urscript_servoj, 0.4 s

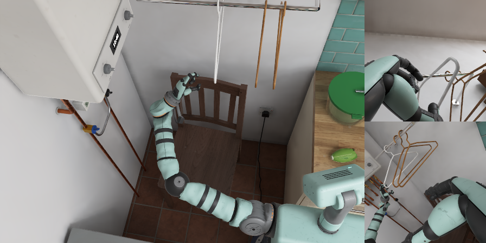R joints 111 69 -17 103 -85 84 -99, 325 -74 1426, -35 91 -21, 93 32 -15, 81, tips 13 -10 103, 18 89 104, 3 90 105. L joints -17 109 34 66 30 80 68, 472 490 1343, 58 -82 3, -3 -6 -100, 28, tips 13 -11 91, 13 -67 91, 5 -37 62. Torso joints 177. Camera -244 299 2356, 46 19 -87, 20 -97 -11
servoj([1.9367, 1.2068, -0.2988, 1.7923, -1.4756, 1.4656, -1.7220]) # right
rq_move(0) # right
set_thumb([0.013, -0.010, 0.103]) # right
set_index([0.018, 0.089, 0.104]) # right
set_middle([0.003, 0.090, 0.105]) # right
servoj([-0.2940, 1.8939, 0.5958, 1.1498, 0.5186, 1.3932, 1.1782]) # left
rq_move(166) # left
set_thumb([0.013, -0.011, 0.091]) # left
set_index([0.013, -0.067, 0.091]) # left
set_middle([0.005, -0.037, 0.062]) # left
set_torso([0.177])

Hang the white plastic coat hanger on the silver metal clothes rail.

servoj([1.9306, 1.2074, -0.2976, 1.7935, -1.4746, 1.4639, -1.7242]) # right
servoj([-0.4059, 1.5432, 0.9320, 1.3641, 0.1824, 1.3237, 1.3476]) # left
set_index([0.013, -0.068, 0.091]) # left
